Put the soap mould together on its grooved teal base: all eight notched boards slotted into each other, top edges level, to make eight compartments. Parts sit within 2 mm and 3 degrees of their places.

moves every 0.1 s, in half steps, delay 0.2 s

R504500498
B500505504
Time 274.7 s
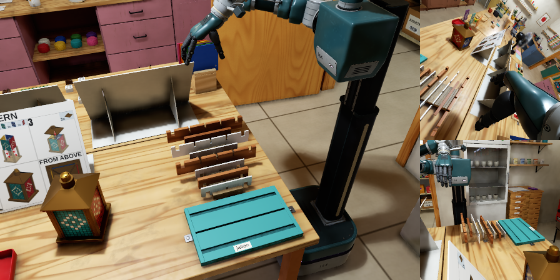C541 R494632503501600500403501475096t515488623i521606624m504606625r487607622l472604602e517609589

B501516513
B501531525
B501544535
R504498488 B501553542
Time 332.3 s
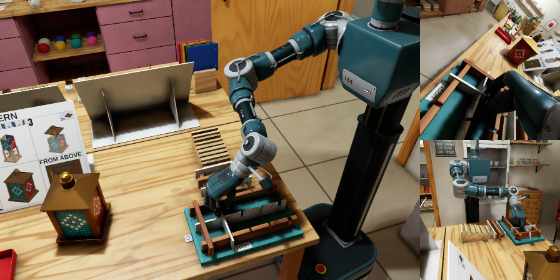C541 R504701405497600499404496473000t515539624i524554625m507555625r490542556l478542551e525644497

R504500500t500499500i500501500m500501500
Rt500499500i501501500m500501500
R502498500t500498500i500502500m500502500
Rt500498500i500502500m500502500
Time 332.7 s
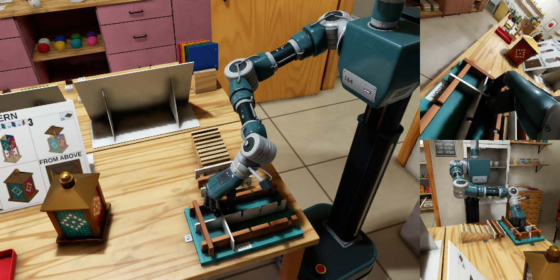C541 R504702405497600498404496473003t515538624i524556625m507556625r490542556l478542551e525645497

R502494498t500495500i500505500m500505500r500499501l500499501
R502482498r500497503l500499504
R504468500r500499506l500499503
R502458510r500499504l501499506
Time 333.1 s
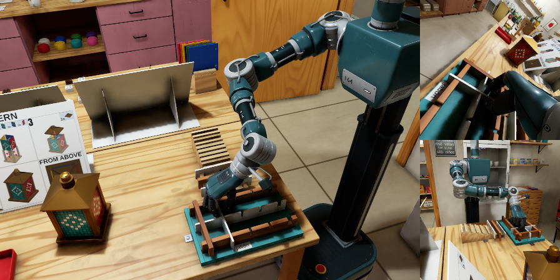C541 R504701405497600499404496473010t515534624i524559625m507560625r490542557l478541552e525645497

R500458522500498500500r500500503e486476524
R497472536500484500500t500499500r500500502l501499503e481480544
R497488544500468500500t500501500i499500500r500500504l500499502e479484568
R497498550502456500500i499499500m500499500r500500502l500500501e482492580
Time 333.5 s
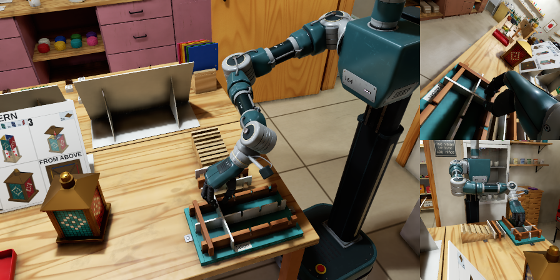C541 R504693408497600498404496471014t515533624i524561625m507562625r490540562l479539558e523641499

R497498548502448500500r500500502e486490586
R497498546502444498500i500499500e490486586
R495498546502444498500e494482582
R495498548502444498500
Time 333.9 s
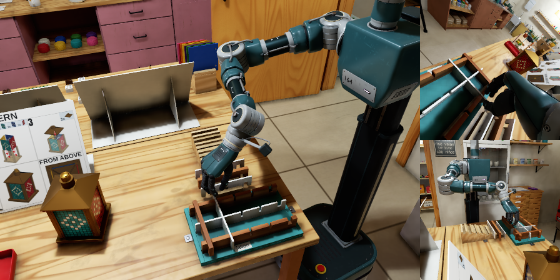C541 R503692419498600499420497440012t515533624i523560625m507561625r490540565l479539559e519638516

R497500548502444500500
R497500548500444500500
R495498546500444498500
R493498546502446498500
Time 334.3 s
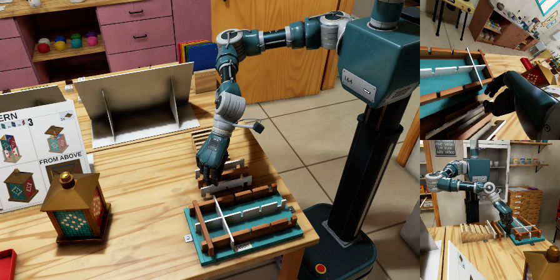C541 R502692430499600500451499413012t515533624i523560625m507561625r490540566l479539559e519634532

R495500546502446500500
R495500548502444500500
R495502548502444500500
R497504540502450500500
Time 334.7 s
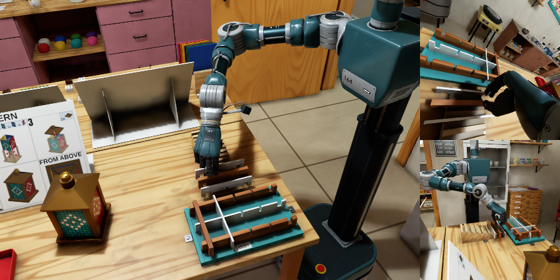C541 R500692440501600500490500401012t515533624i523560625m507561625r490540566l479539559e520632542

R499506530502458500500
R500508518502470500500
R502508510500482500500
R502504504500492500500
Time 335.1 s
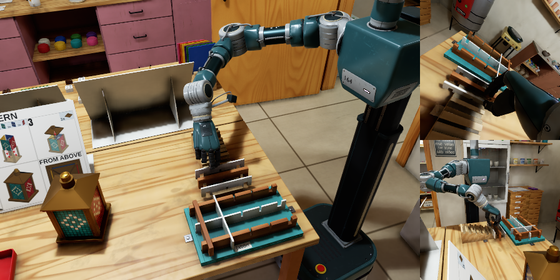C541 R499693448501600501524501403012t515533624i523560625m507561625r490540566l479539559e521634545

hold
hold
R504498498
R504500498
R504510498e498498496
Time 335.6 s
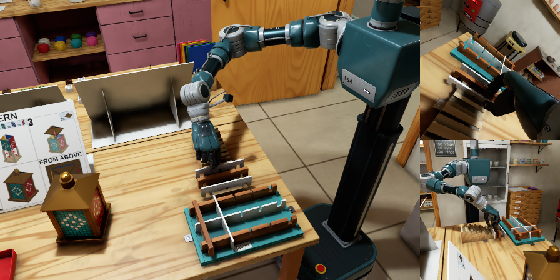C541 R499694449501600501530501404012t515533624i523560625m507561625r490540566l479539559e521635545

R504520498502500500500
R504522498
R504520500t500502500i500497500m500498500
R502512500t500505500i500495500m500495500
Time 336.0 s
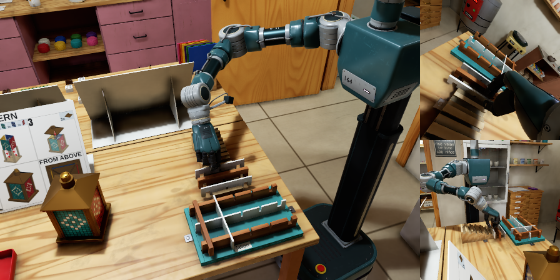C541 R499696449501600502530501404012t515533624i523560625m507561625r490540566l479539559e521635544

R502504500i500495500
Rt500505500i500495500m500495500
Rt500505500i500496500m500495500
R502500500t500501500i500498500m500499500
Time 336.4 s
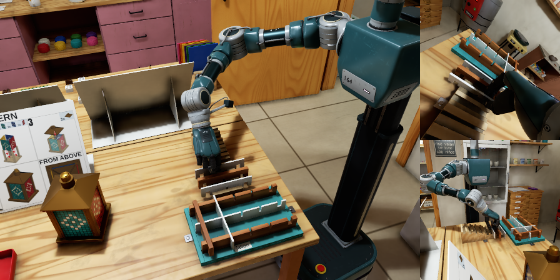C541 R499700449501600502530502404004t515537624i524556626m507557625r490540566l479539559e521637544

Rt501507497i499496498m499498498r500500499
Rt501513495i498494497m499495497r500500497l500500497
Rt502517493i498492496m499493496l501500497
R502496498r500500497
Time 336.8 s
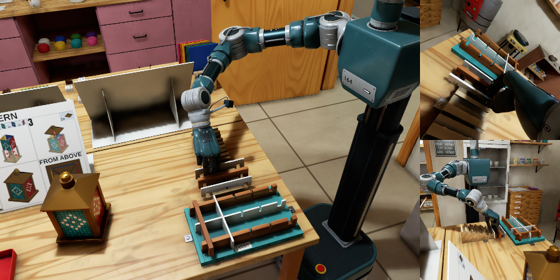C541 R499699449501600502530502404002t515538625i524555626m506555625r490540566l479539559e521637544

R504490498i498491497r500500497l501501498
R504476500t502514495l501500498
R504464498500502500500r500500497l500500498
R510454486498518500500
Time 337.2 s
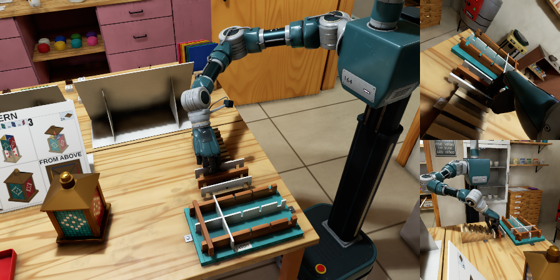C541 R499699449501600502530502404000t515540624i524555625m506555625r490540562l479540556e521636544

R519452472498536502500r500501497l500500498
R527466457500550502500
R531484445500558502500l500501498
R533492441498562502500
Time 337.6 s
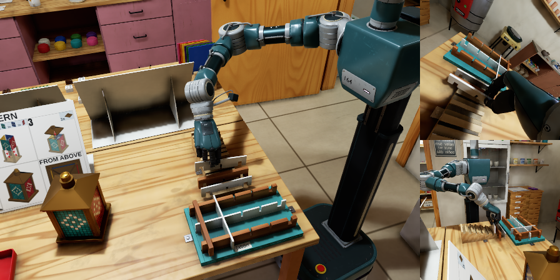C541 R500690446501600501516501401000t515539624i523554626m506555625r490540559l479540554e521632546

R533492441498564502500t501515494r499501499e489486456
R533494441498564502500
R533494441498564504500r500501499l500501499
R531494443498564504500
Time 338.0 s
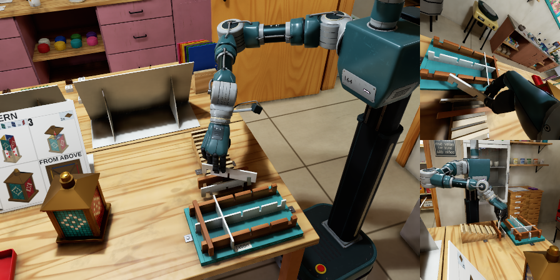C541 R506688434499600501472501404000t515539624i523554626m506555625r490541557l478541552e519628539

R531494443498566504500
R529494441498566502500t502514495r499502499
R529496443498564502500e512512390
R527502451500558502500e518508396
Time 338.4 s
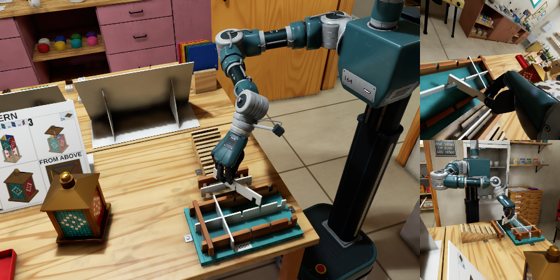C541 R512687422496600501431498428000t514539624i523554626m506555625r490542556l478542551e518632522

R523504460500548504500
R514508476500534502500
R508510490500520502500
R502508498
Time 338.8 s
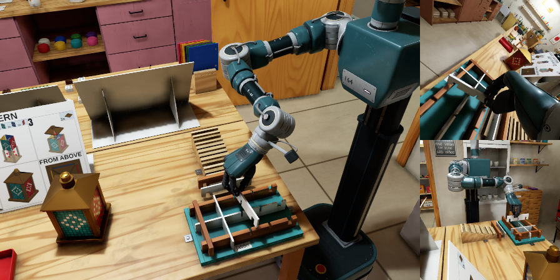C541 R517686411495600501407495463000t514539624i523554626m506555625r490543555l478542551e521634501

R502508500502502500500
R502506500
R504504500
hold
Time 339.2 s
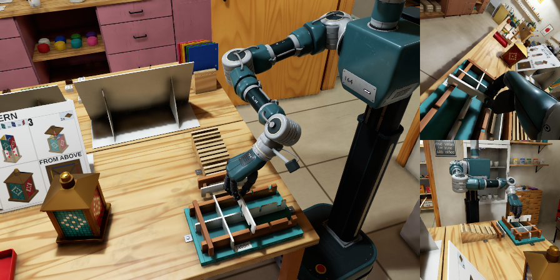C541 R518688409494600502404495471000t514539624i523554626m506555625r490543555l478542551e522636497

R502502500
hold
hold
hold
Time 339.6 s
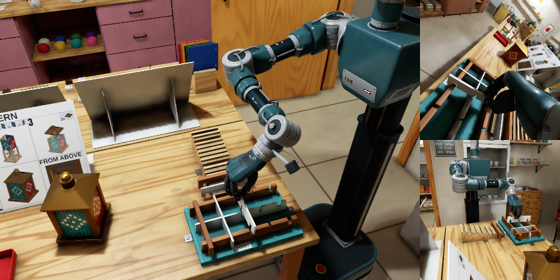C541 R518689409494600502404495471000t514539624i523554626m506555625r490543555l478542551e522636497

R502502500494502496500
R500506500492502492500
R500510500494502494500
R502512498
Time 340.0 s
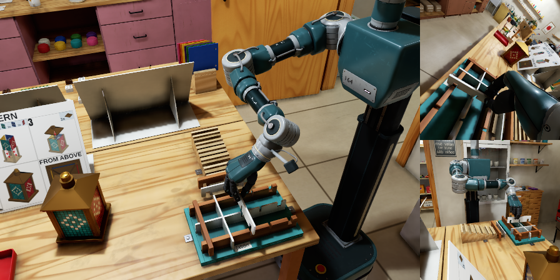C541 R518690409496600500404496472000t514539624i523554626m506555625r490543555l478542551e522637497

R502518498
R504520498
R502518500
R502514500
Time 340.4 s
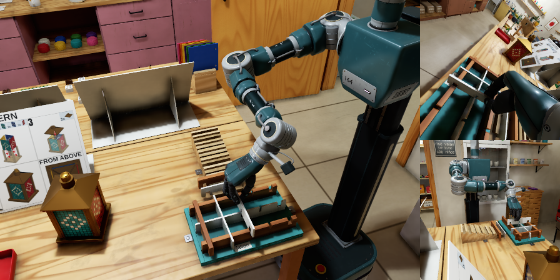C541 R518693409498600498404498473000t514539624i523554626m506555625r490543555l478542551e523639499

R502510500
R504508500
R504508500498500500500
R502508500496500500500
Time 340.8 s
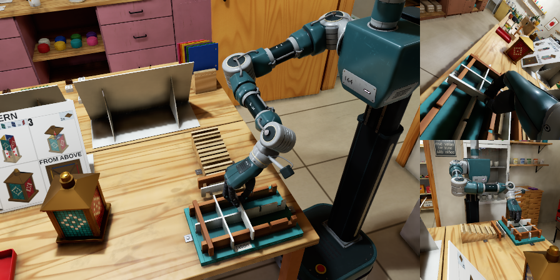C541 R518696409498600498404498473000t514539624i523554626m506555625r490543555l478542551e523641499

hold
R502500500
hold
hold
